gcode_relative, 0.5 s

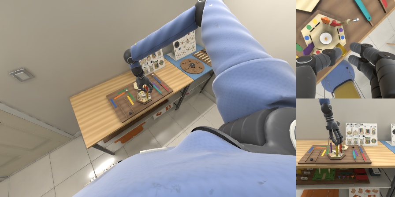R 681 -220 169, -2 -28 -96, -48 -84 25, 13, tips 0 -19 177, 15 17 178, -15 17 178. Base. Head -20 55. Camera 126 -28 889, 53 -19 -82, -34 -94 0

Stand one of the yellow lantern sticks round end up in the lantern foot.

G91 G1 X0.1 Y-0.3 Z-12.5 A-0.3 B-0.1 C0.4 S13.7
M100 (base) 0.0 0.1 0.0
